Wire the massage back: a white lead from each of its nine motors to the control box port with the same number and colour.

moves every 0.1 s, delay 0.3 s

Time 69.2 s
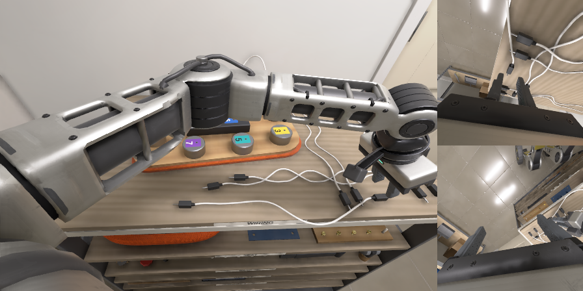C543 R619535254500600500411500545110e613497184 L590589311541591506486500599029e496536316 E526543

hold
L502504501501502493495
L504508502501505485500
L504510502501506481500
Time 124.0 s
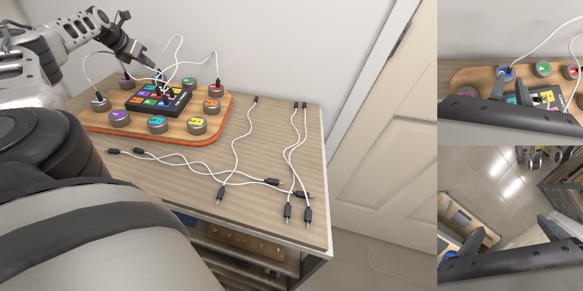C543 R619535206500600500435500576110e587497144 L438568434536577553581502442023e420529333 E549544

L518457480502530519500
L521470476503533519500
L524483473503535518500
L526491471503535517500
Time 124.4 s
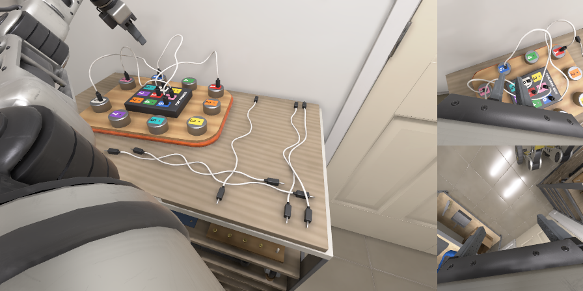C543 R619535206500600500435500576110e587497144 L441545427530586541555520419029e427524337 E549544

L526497470503536516500
L525501470503536515500
L525505471503536514500
L525509471502537513500
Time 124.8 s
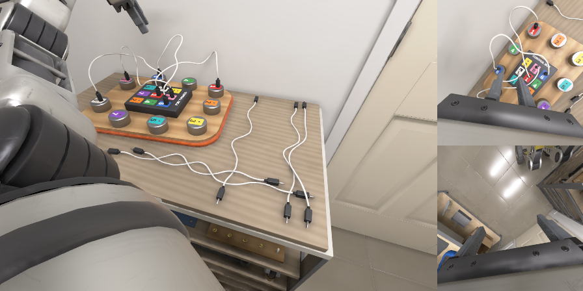C543 R619535206500600500435500576110e587497144 L451537414524591533501533406029e425525336 E549544

L525512471501537512500
L524514471501537511500
L524515471500537510500
L524515472500537510500
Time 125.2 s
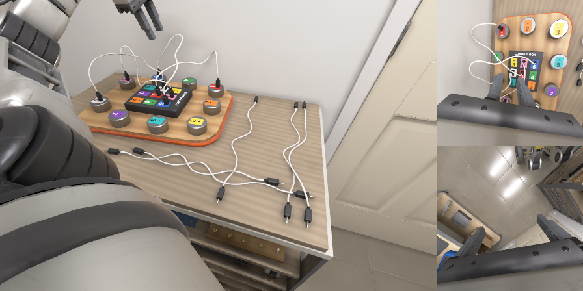C543 R619535206500600500435500576110e587497144 L461540402520595525446532422029e422527334 E549544

L524515472500537509500
L523514472500537508500
L523514472499538507500
L524514472499538507500
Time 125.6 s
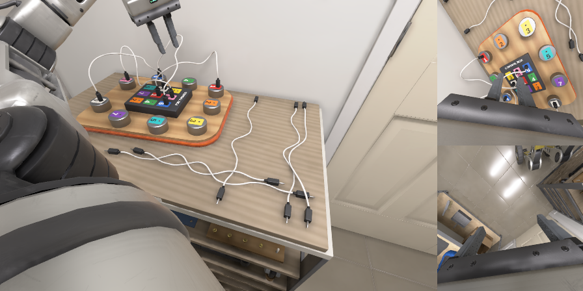C543 R619535206500600500435500576110e587497144 L472546389516597516409521465029e421528333 E549544

L524515472499538506500
L523514472498538505500
L523514472497538504500
L524514472497538503500
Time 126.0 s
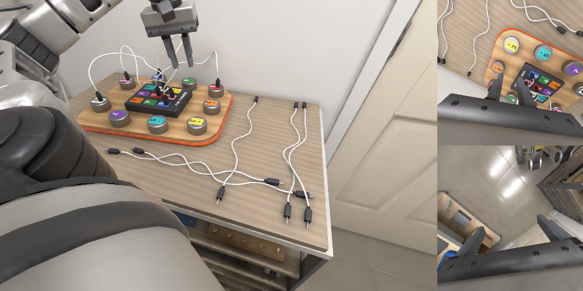C543 R619535206500600500435500576110e587497144 L482553377512599508403510520029e422528334 E549544

L524514472497538502500
L523514472497538502500
L523514472497538501500e514498507
L523515472496538500500e515498507
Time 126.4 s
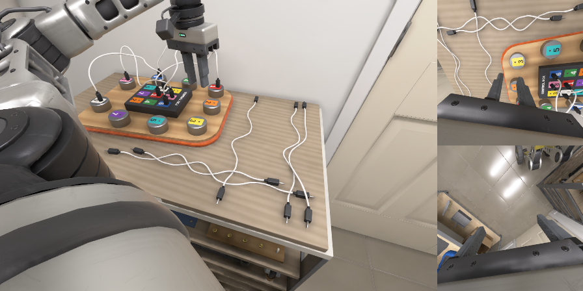C543 R619535206500600500435500576110e587497144 L493560363507600498434506575029e426528337 E549544

L524514472495538499500e517499509
L524514472495538499500e520502510
L523514472495537498500e521501509
L523515472494537497500
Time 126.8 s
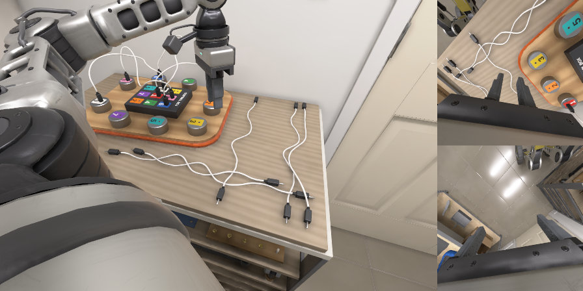C543 R619535206500600500435500576110e587497144 L502565352503600490479510597029e433528341 E549543

L523514472493538496500
L523514472493538495500
L524514472493537494500
L524514472493537493500
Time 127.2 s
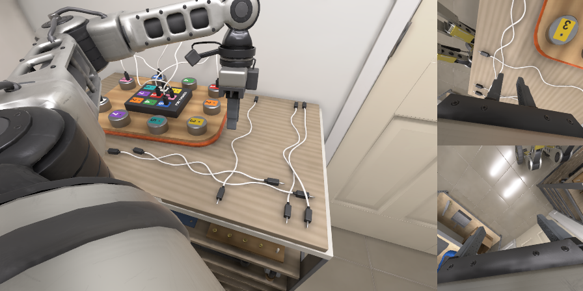C543 R619535206500600500435500576110e587497144 L512572339498598482535518592029e443529345 E549544

L523515472492537493500e529507505
L523515472492536492500e528506504
L523514472491536491500
L523513472491536490500
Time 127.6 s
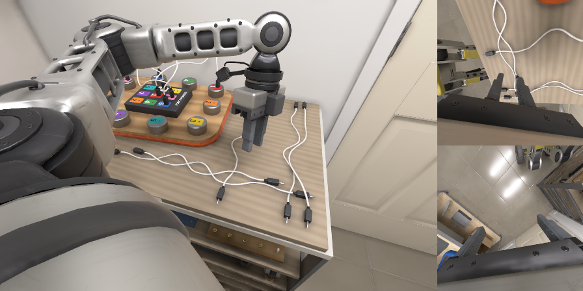C543 R619535206500600500435500576110e587496144 L522578327493596474580521556029e456532347 E549544

L523513473491534490500
L521514475491532490500
L517511480492526491500
L512507485494519493500
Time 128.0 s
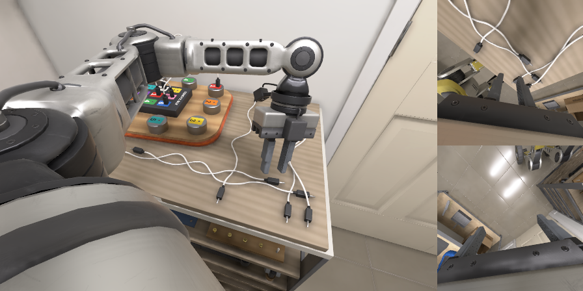C543 R619534206500600500435500576110e587496144 L532584314489593465599513503029e469537347 E549544

L507504492497510496500
hold
hold
hold
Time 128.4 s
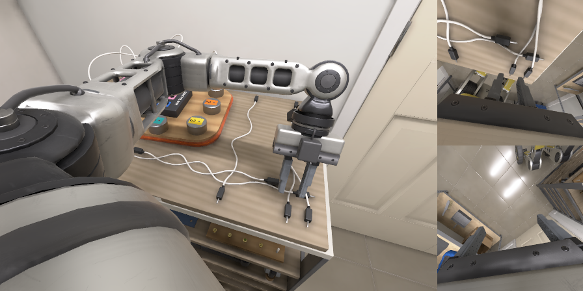C543 R619534206500600500435500576110e587496144 L538588306486591460595500468029e476541346 E549544

hold
hold
L499500500
hold
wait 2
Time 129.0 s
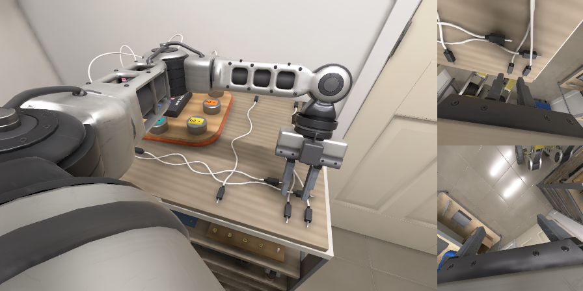C543 R619535206500600500435500576110e587496144 L538588306486591460595500467029e476541346 E549544

L499504498493500503495
L498509496485500505500
L498511495482500506500
L499511495482500506500e506513496
L499512496485500505500e506511496
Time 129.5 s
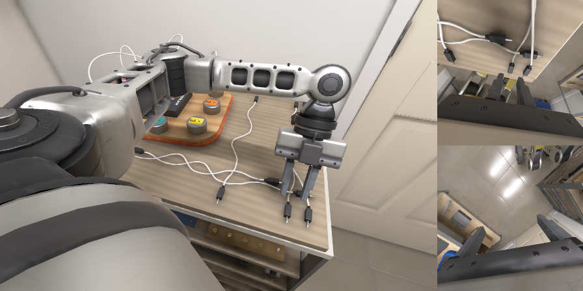C543 R619535206500600500435500576110e587496144 L538589305484587454595500468024e476544346 E549543

L499513497490500503500
L499513498495500502500
L500511499498500501500
L500506500
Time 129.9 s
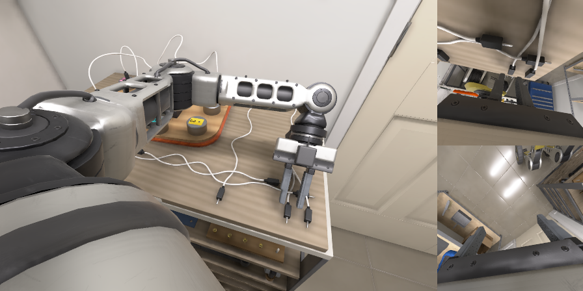C543 R619535206500600500435500576110e587497144 L537595304477572434595500467024e478549344 E549543

L500502501500500500476
hold
L500500500
hold
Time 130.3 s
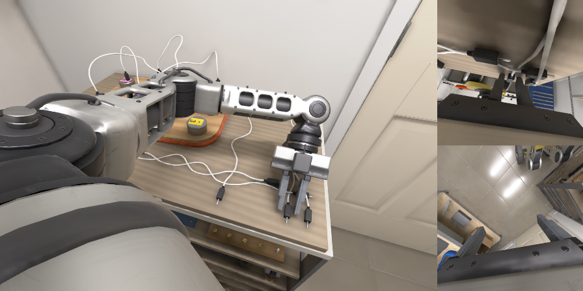C543 R619535206500600500435500576110e587497144 L537599303476569432594500467023e479551344 E549544

L500498500
L499485502502500499500
L497471506504500497500
L492463517510501494500
L487461529517502490500
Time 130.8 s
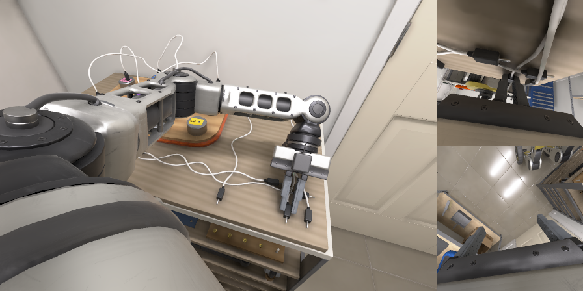C543 R619535206500600500435500576110e587497144 L537598303476569432594500467012e478550344 E549544

L484463536521502488500e470469507
L482467539521503488500e468472504
L481473543522503488500e465477501
L480479546522503488500
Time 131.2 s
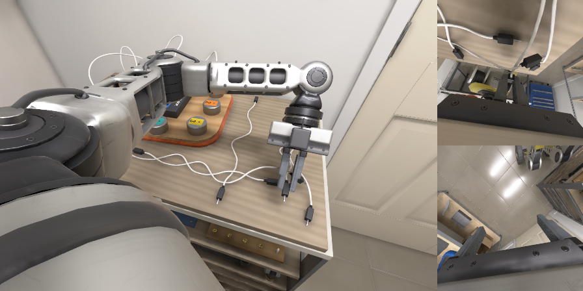C543 R619535206500600500435500576110e587497144 L533582313485584447594495465012e468539347 E549544

L478484548522503489500
L478486549522503489500
L478487549523503489500
L478488550523503490500
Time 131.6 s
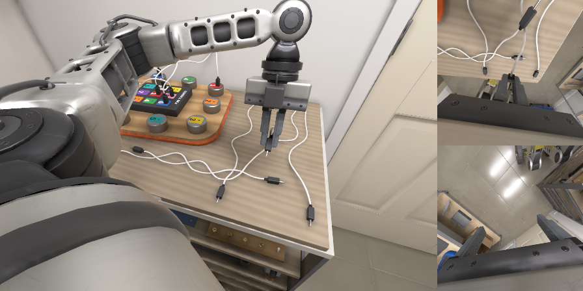C543 R619534206500600500435500576110e586496144 L525569332500597478591490459012e452530347 E549544

L478490550523502490500e460495484
L478492550523502490500
L477496550524503490500
L478502549523503491500
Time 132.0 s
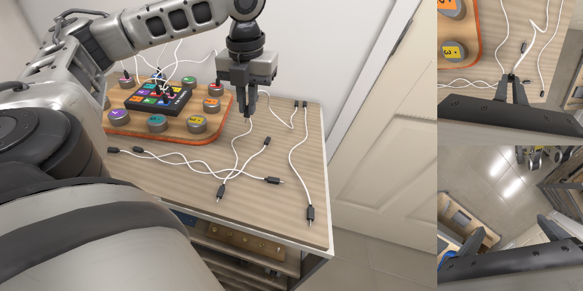C543 R619534206500600500435500576110e587496144 L516564354516598511587491452012e435529341 E549544

L480509544522502491500
L483515537521501492500
L489517525516501494500
L495515513510501496500
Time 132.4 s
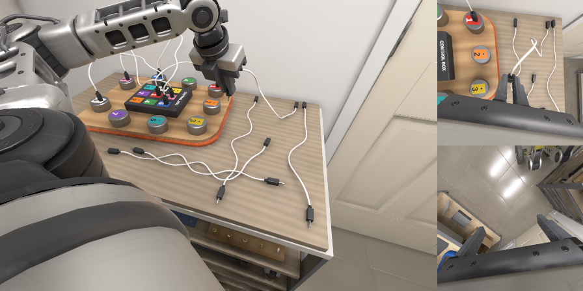C543 R619535206500600500435500576110e587497144 L506564375531585542584496446012e419529332 E549544

L498509505
L499504501501500499500
hold
hold
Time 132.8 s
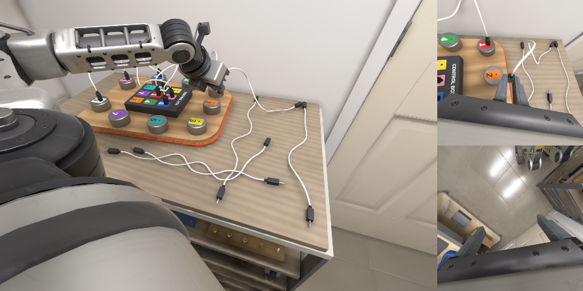C543 R619535206500600500435500576110e587497144 L502571385538572558583501444012e414528327 E549544

hold
hold
L494504512
L488508523
L489513522
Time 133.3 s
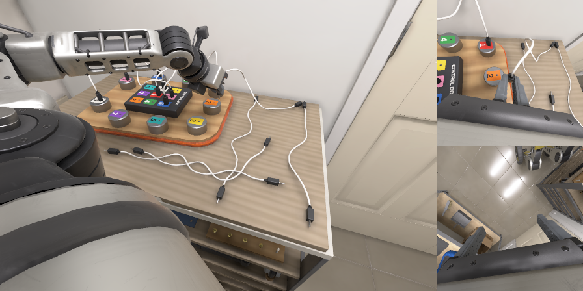C543 R619535206500600500435500576110e587497144 L502571385539572558583500444012e413528327 E549544

L493515514
L497513506
L499510501
L500508500
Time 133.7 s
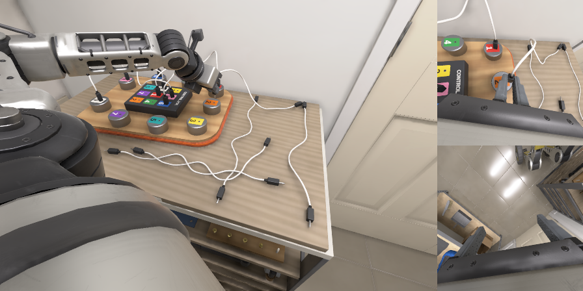C543 R619535206500600500435500576110e587497144 L498576393539572558583500444012e414528327 E549544

L500507500
L500506500
L500505501
L501506501
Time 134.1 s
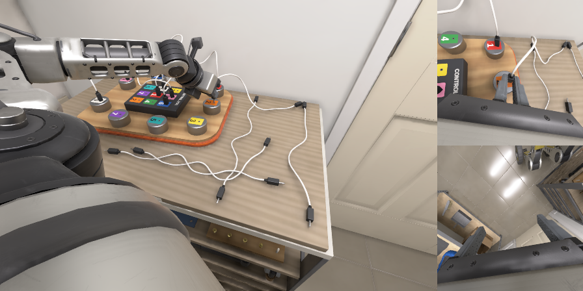C543 R619535206500600500435500576110e587497144 L498580394539572558583500444012e414529327 E549544

L501506500
hold
hold
hold
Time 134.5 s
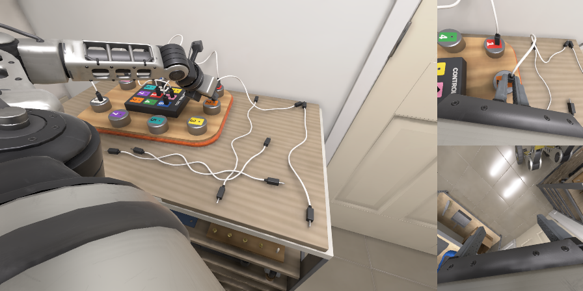C543 R619535206500600500435500576110e587497144 L498582394539571558583500444012e414529328 E549543

L501505500499500500500
L501509501498500501500
L501512501
L501515501498500501500
L501515501
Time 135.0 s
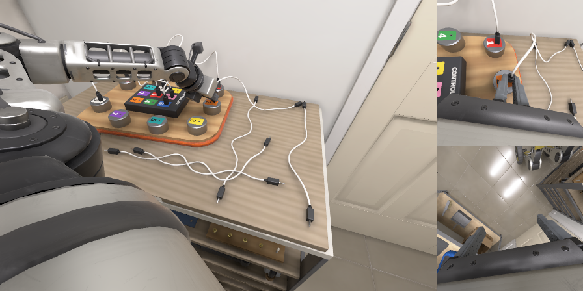C543 R619535206500600500435500576110e587497144 L498583394538572558583500444012e415529329 E549544

L501511501
hold
L501512502
hold
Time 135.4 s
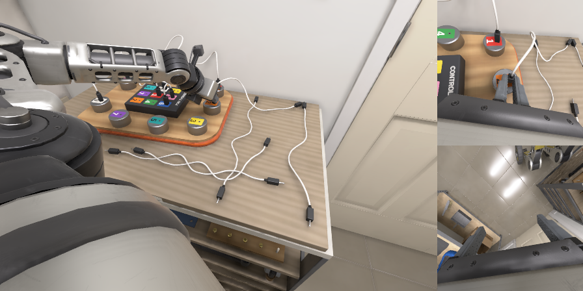C543 R619535206500600500435500576110e587497145 L498584395539572558583500444012e415529329 E549544

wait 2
L501508501
L500505501499500500500
L500503500500500500500
L500500499500500500500
L500499499500500500500
L500498499
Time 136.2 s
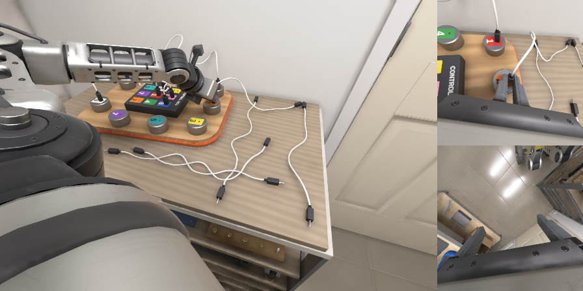C543 R619535206500600500435500576110e587497144 L498584394539572558583500444012e415529328 E549544

hold
hold
L500498499501500499511
hold
L499499499500500500500
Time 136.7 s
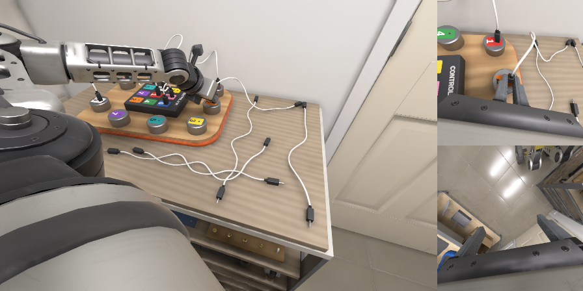C543 R619535206500600500435500576110e587496144 L498584394539572558583500445012e415529328 E549544

hold
L497494498497500502500
L494485492491500506500
L493472488486498506500
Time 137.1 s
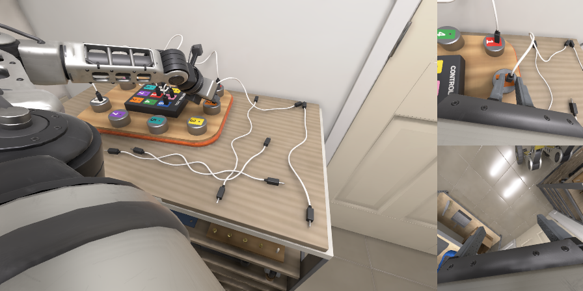C543 R619535206500600500435500576110e587497144 L498583393539571559583500444023e414529328 E549544

L495459487484494503500
L499450491484487496500
L506446497485478488500
L515455503486472483506
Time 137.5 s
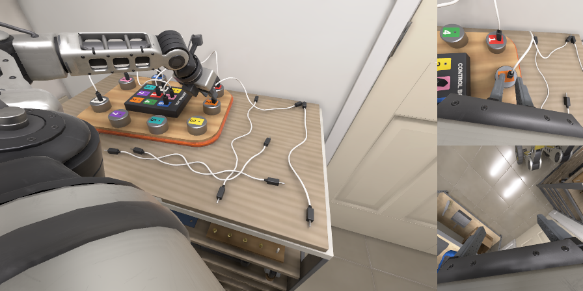C543 R619535206500600500435500576110e587497144 L495574390533581548585498447023e415528328 E549544

L524473507487470481500
L532494509487469481500
L539510510486469481500e525502517
Re500498499 L542519511485469481500e527502516
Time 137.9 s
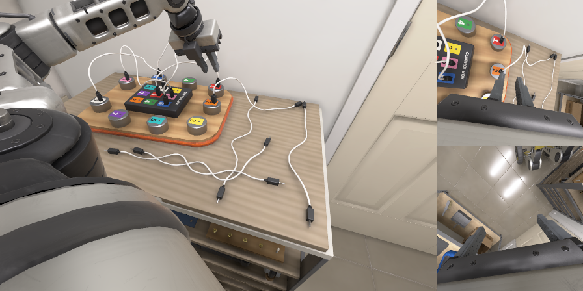C543 R619535206500600500435500576110e587497144 L499554389534585541594472481029e422529334 E549544

L543523512485469481500e528504517
L543523512485470482500
L543522511484470482500
L543523511483469482500
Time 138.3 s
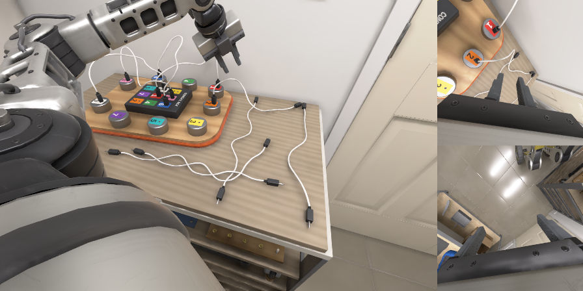C543 R619536206500600500435500576110e587497144 L516559393539583539579448532029e434531341 E549543

L543523511483469482500
L543522511483470482500
L543522511483470482500
L543523511482470483500
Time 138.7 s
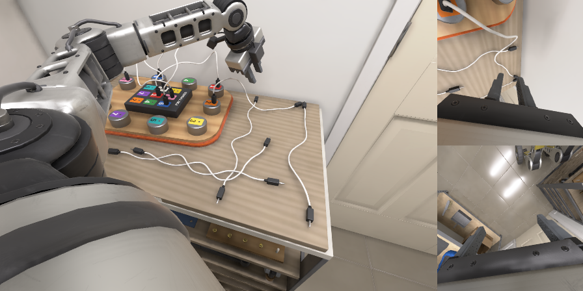C543 R619535206500600500435500576110e587496144 L535569398544582537540446574029e450535346 E549544

L543522511481471483500
L541521511482472483500
L538520510483473485500e544508495
L532517509485477487500e541505494
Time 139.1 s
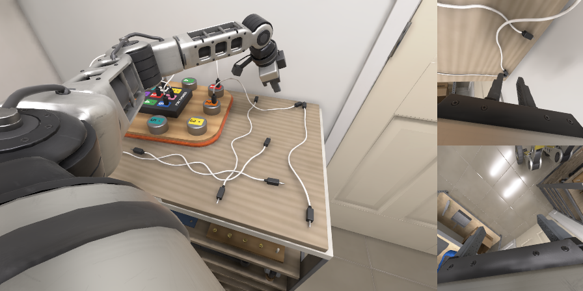C543 R619535206500600500435500576110e587496144 L554579403548580535490465593029e468541347 E549544

L525512507489483490500
L515508505493490494500
L507503502497496497500
hold
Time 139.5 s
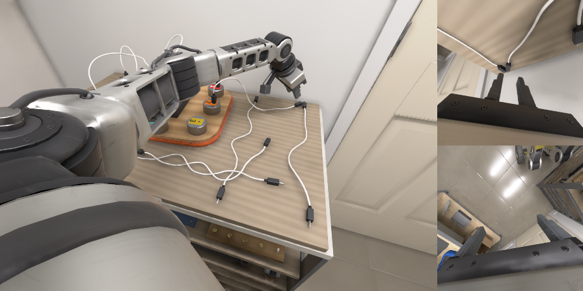C543 R619535206500600500435500576110e586496144 L570587406552579534452494587029e485544344 E549544

hold
hold
hold
L503507504503502496491
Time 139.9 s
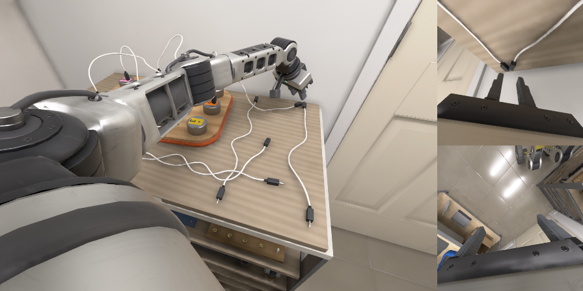C543 R619535206500600500435500576110e587497144 L573588407553578533446500584029e488544343 E549544

L506514508505503492500
L506515507505503492500
L504512504503502495500
L502510502502501498500
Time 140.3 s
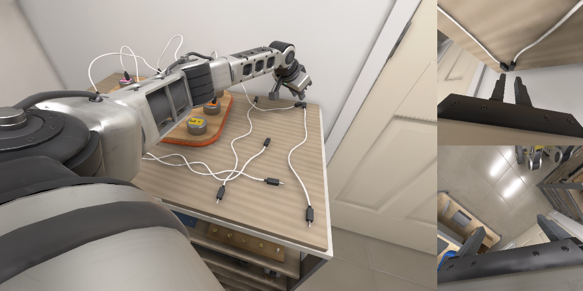C543 R619535206500600500435500576110e587497144 L574591409558574535448500586020e487547343 E549543

L500510501
L499510500
L500509500
hold
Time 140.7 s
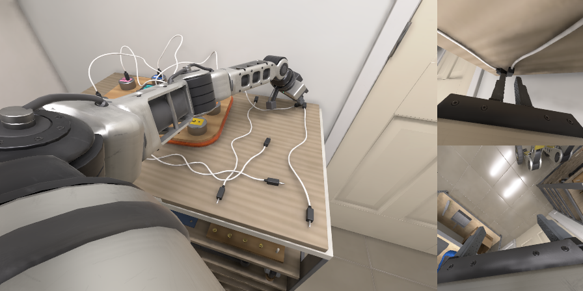C543 R619535206500600500435500576110e587497144 L575596410562570536450500587020e488550341 E549544

hold
hold
L500501500500500500480
hold
hold
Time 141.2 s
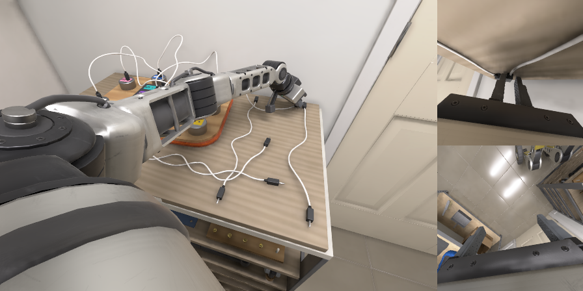C543 R619535206500600500435500576110e587497144 L575598410562569536450500587020e489551341 E549544

hold
L499494500
L496481499501501501500
L486467499504503505500
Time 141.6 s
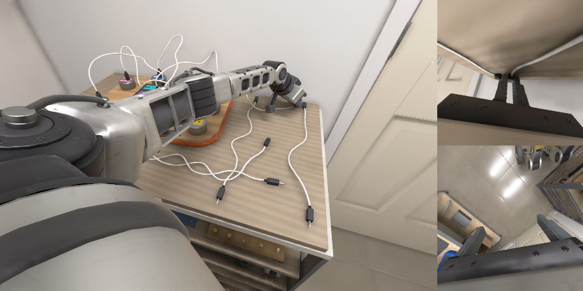C543 R619535206500600500435500576110e587497144 L575598410562569536450500587012e489551341 E549544

L471461497508506512500
L459460496511509517500e459475512
L454460495512511519500e460474509
L452461494512512520500e463477505
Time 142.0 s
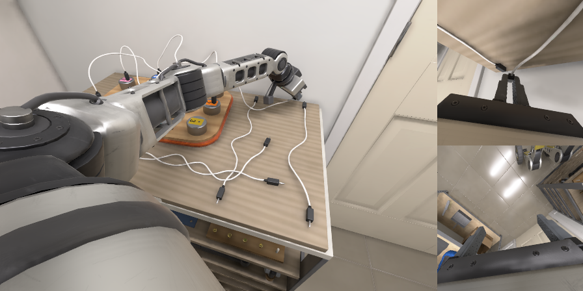C543 R619535206500600500435500576110e587496144 L568586409558572538454490588012e479546345 E549544

L452461494511512521500e468478502
L452461495510512521500e471477500
L452460495510512521500
L451461495509513522500
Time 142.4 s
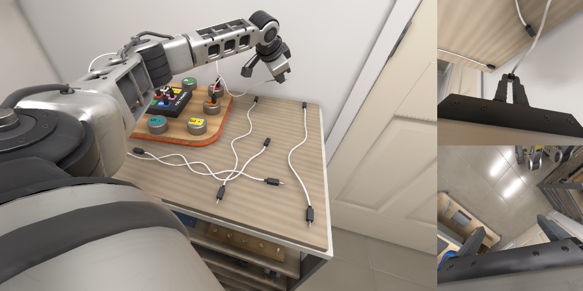C543 R619535206500600500435500576110e587497144 L548569407543579544477463590012e463536348 E549544

L450462495508513522500
L448466495507513522500
L446470494507513523500
L443475494506513523500
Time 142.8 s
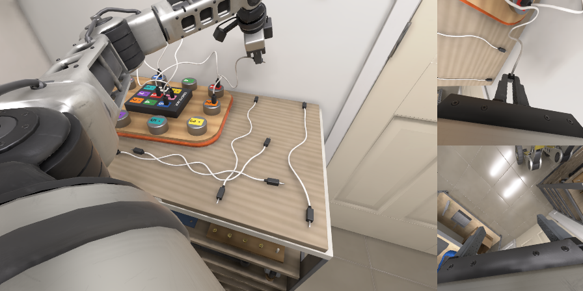C543 R619535206500600500435500576110e587497144 L527552405526583550507447585012e451528347 E549544

L441479494505513523500
L440484494504513523500
L440489493503513523500
L439493493502513523500
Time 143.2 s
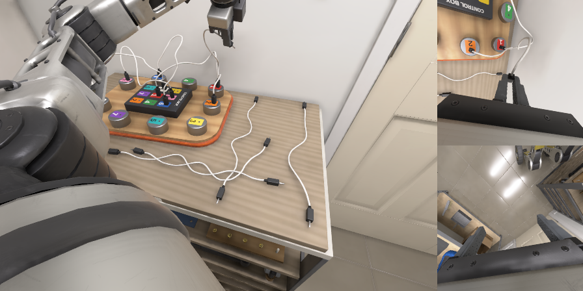C543 R619535206500600500435500576110e587497144 L502541403508583555541447574012e439525343 E549544

L438497494502512523500
L440504494501512524500
L442513494500512525500
L450520494499511523500
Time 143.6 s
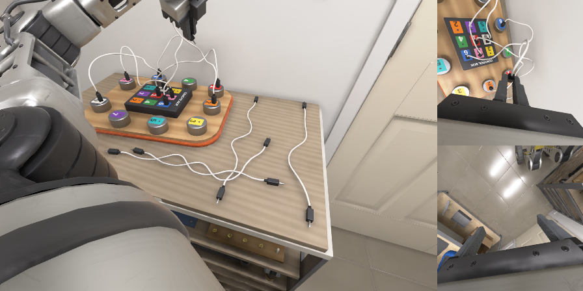C543 R619535206500600500435500576110e587497144 L475538400490580559570463561012e425527336 E549544

L461525496499510519500e475507478
L473525497499507515500e482506483
L483519498499504511500e489503489
L491511499499503506500e494501494
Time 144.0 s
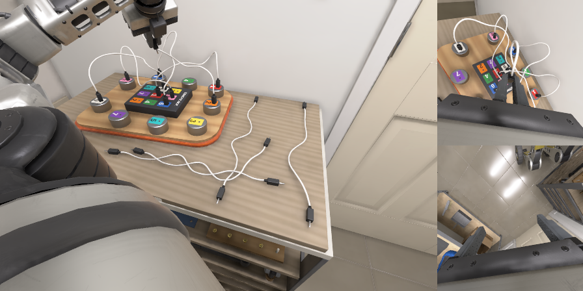C543 R619535206500600500435500576110e587496144 L454545398474574562587490548012e412530326 E549543

L497505500e497501498
hold
hold
L487500500
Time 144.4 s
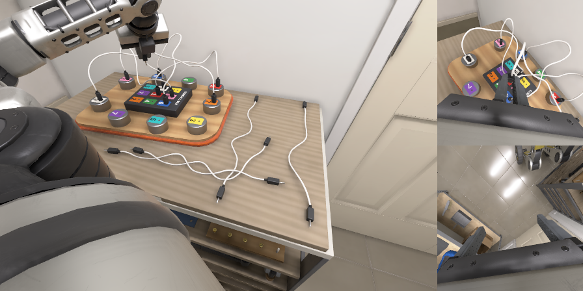C543 R619534206500600500435500576110e587496144 L449551398470572563590500544012e409530322 E549544

L474501501
L468506501501499500500
Re501500500 L470514501e487505481
L481526501e490506484
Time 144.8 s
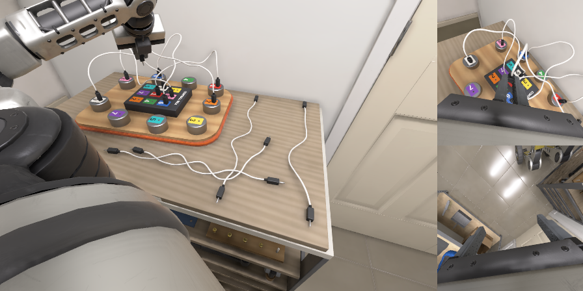C543 R619534206500600500435500576110e586496144 L443551398470572563590500544012e406530319 E549544

L494535500
L500540500
L500539500
L500532500
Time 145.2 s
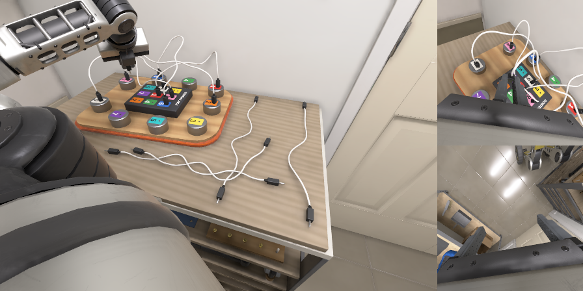C543 R619535206500600500435500576110e587497144 L435562398469571563590500545012e402533313 E549543

L500524499
L501516500
L501511500
L500508500
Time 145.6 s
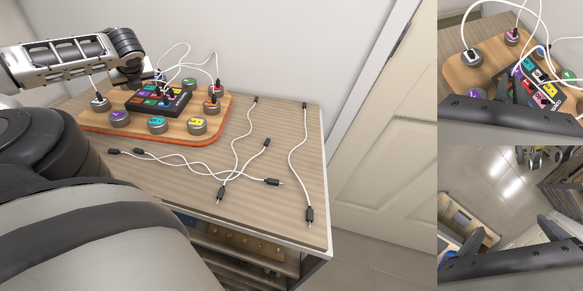C543 R619535206500600500435500576110e587497144 L435576398469571563589500545012e402532312 E549544

L500507500
L500506500e501503501
L500505501499500500500e500504500
L499506500
